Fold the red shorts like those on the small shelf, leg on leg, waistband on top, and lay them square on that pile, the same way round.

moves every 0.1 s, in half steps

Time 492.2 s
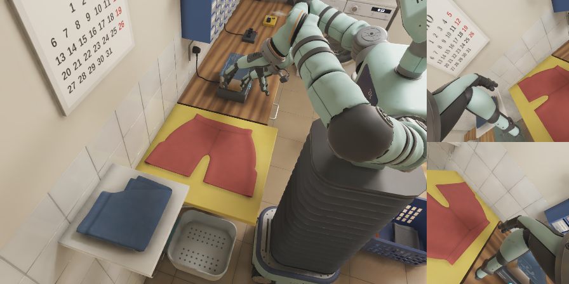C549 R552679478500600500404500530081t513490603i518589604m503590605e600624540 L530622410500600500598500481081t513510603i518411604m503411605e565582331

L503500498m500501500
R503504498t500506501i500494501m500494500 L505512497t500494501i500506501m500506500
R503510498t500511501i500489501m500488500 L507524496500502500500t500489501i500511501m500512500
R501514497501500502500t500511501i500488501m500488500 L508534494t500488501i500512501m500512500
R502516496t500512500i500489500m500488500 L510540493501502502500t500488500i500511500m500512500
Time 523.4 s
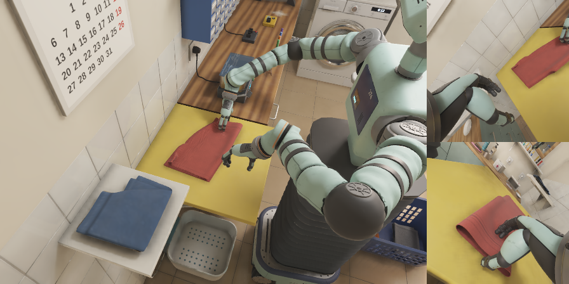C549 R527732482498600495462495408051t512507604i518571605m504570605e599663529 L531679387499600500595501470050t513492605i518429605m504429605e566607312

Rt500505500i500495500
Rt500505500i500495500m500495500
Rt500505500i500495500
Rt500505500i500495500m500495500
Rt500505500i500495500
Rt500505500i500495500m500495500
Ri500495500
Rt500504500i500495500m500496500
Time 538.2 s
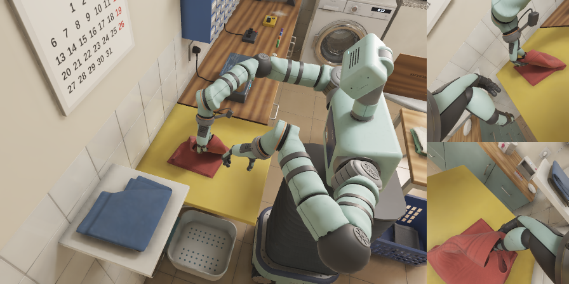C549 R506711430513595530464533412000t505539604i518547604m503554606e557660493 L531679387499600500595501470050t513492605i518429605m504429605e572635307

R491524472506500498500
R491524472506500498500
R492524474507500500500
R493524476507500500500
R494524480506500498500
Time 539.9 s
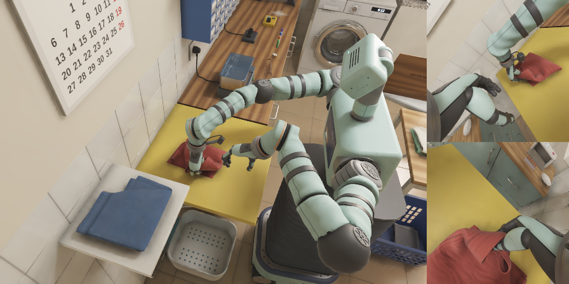C549 R501726418516590540465543417000t505539604i518546604m502554606e557670465 L531679387499600500595501470050t513492605i518429605m504429605e571634307

R506496505
hold
hold
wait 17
Rt511528485i499489494m501489495
Rt508501498i499507501m501504499
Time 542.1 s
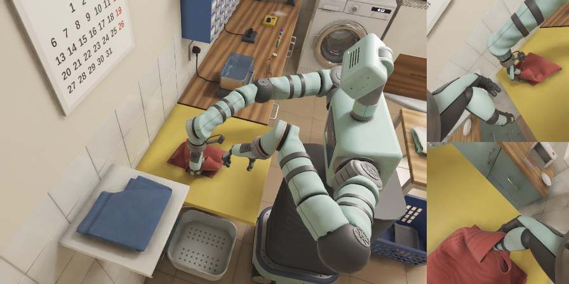C549 R501726418516590540465543417000t505539604i518547604m503554606e556670466 L531679387499600500595501470050t513492605i518429605m504429605e571634307

Rt508477502i499522502m501515500
Rt508469501i499524502m501517500
Rt505467499i500520500
Rt501484498i500507499m500505499
Rt499495499i500500499
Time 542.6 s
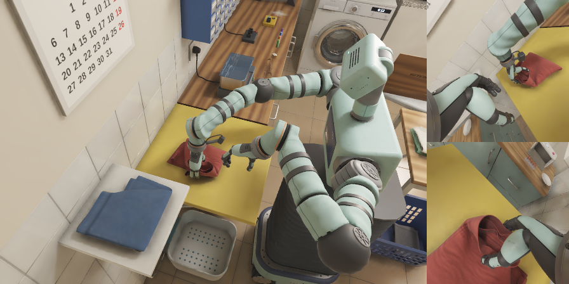C549 R501726418516590540465543417053t514507604i518573605m504571605e556670466 L531679387499600500595501470050t513492605i518429605m504429605e571634307

Rt499501500i500498500
hold
hold
hold
hold
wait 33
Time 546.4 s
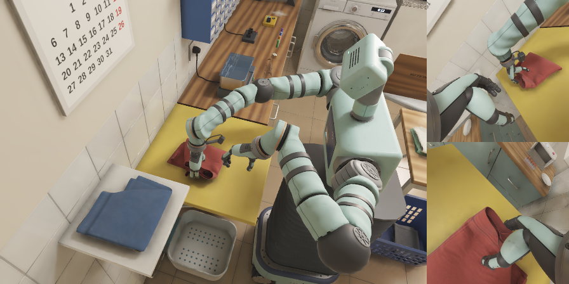C549 R501726418516590540465543417051t513508604i518571605m504571605e556670466 L531679387499600500595501470050t513492605i518429605m504429605e571634307

R503498498497500499500
R501498494494500502500
R499496491491500504500
R499496491489500505500
R499498488489500505500
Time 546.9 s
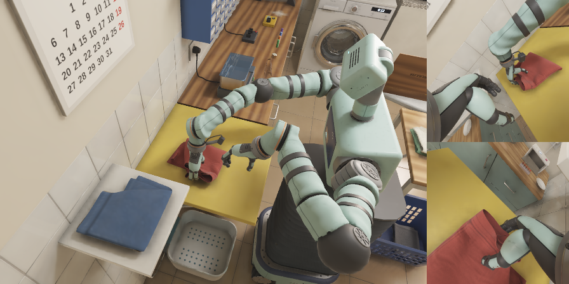C549 R500726415514593534465536414051t513508604i518571605m504571605e556670467 L531679387499600500595501470050t513492605i518429605m504429605e571634307

R498498489489500505500
R498496487487500506500
R497496485487500506500
R497496485486500505500
R497496485485500506500
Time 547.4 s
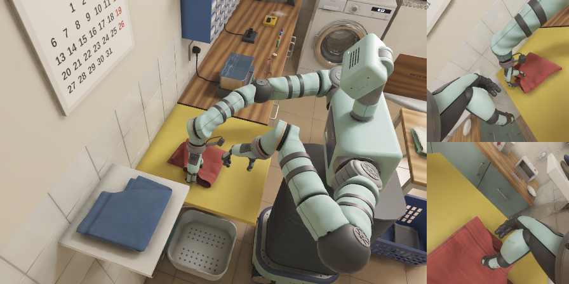C549 R498726410510597522463524410051t513508604i518571605m504571605e556672469 L531679387499600500595501470050t513492605i518429605m504429605e571634307

R496498483483500507500
R495498482484500508500
R494496477484500508500e501506497
R494494473483500507500
R494494473481500508500
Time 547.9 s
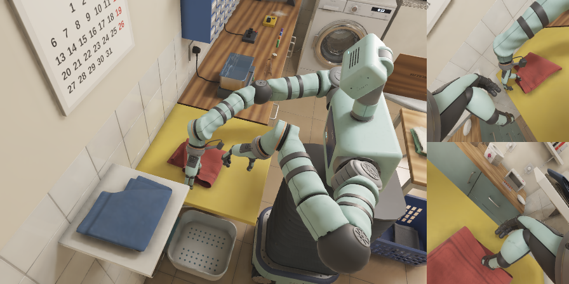C549 R495726403503600506462507408051t513508604i518571605m504571605e556674470 L531679387499600500595501470050t513492605i518429605m504429605e571635307

R492494474481500508500
R494494480481500508500
R495492486481500508500
R498486494486500507500
R503478501493500504500
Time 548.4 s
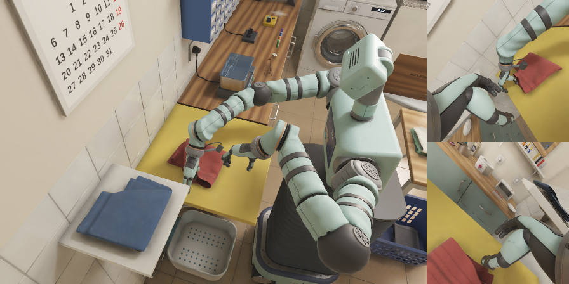C549 R493724398496600491462491408051t513508604i518571605m504571605e556678472 L531679387499600500595501470050t513492605i518429605m504429605e571635307

R505464504
R503452505
R503450508
R505456511
R506462520
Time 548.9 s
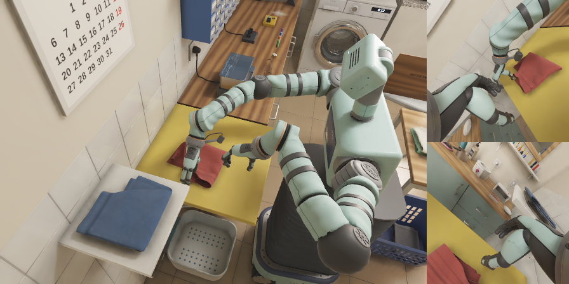C549 R493713400496600491462490408051t513508604i518571605m504571605e556672475 L531679387499600500595501470050t513492605i518429605m504429605e571635307

R509468530
R512470543502500499500e499480542
R514472553
R516476559502500499500
R517478561
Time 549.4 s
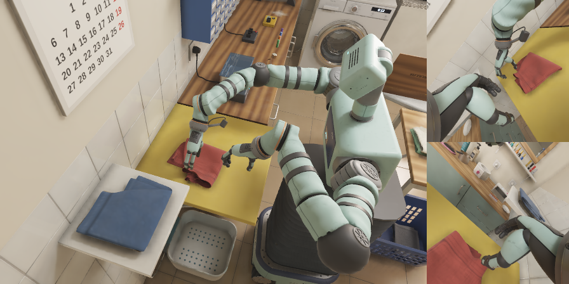C549 R496706413496600492462492408051t513508604i518571605m504571605e556668488 L531679387499600500595501470050t513492605i518429605m504429605e571635307

R517484561503500498500
R518490558
R515494555
R514496553
R515498550
